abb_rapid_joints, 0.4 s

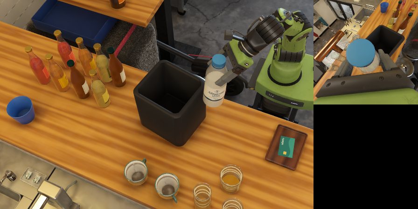R joints -18 22 -56 40 -16 80 -142, 464 -157 394, 48 -57 -67, -77 -64 0, 72. Torso joints 374. Camera 1256 146 1526, -45 -32 -84, -45 89 -10
MoveAbsJ [-18.0,22.4,-56.2,40.4,-15.7,80.2,-141.6], vmax, fine, tool0;
g_MoveTo 72.4;
Set_torso [374.3];

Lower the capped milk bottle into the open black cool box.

MoveAbsJ [-18.8,22.1,-57.3,41.0,-16.1,79.9,-141.3], vmax, fine, tool0;
g_MoveTo 62.4;
